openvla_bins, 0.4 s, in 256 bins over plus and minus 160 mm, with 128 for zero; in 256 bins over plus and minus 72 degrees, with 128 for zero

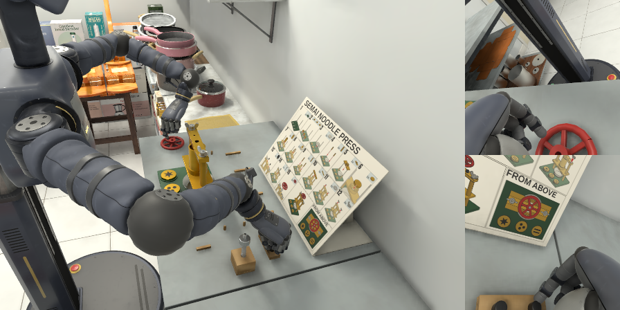R 108 245 876, -3 82 57, 98 15 -16, 2, tips 15 34 124, 16 57 126, 7 44 71, -10 40 64, -21 39 58. L -238 -86 1282, -4 82 57, 55 -46 70, 23, tips 15 -21 124, 15 -73 125, 6 -43 74, -10 -41 66, -21 -39 60. Base. Camera 726, 4 -82 -57

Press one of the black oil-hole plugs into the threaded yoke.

130 86 99 128 128 128 0 128 128 128 128 128 128 128 128 125 128 128 125 128 129 127 128 128 128 128 128 128 60 128 128 128 128 128 128 128 128 128 128 128 128 128 128 128 128 128 128
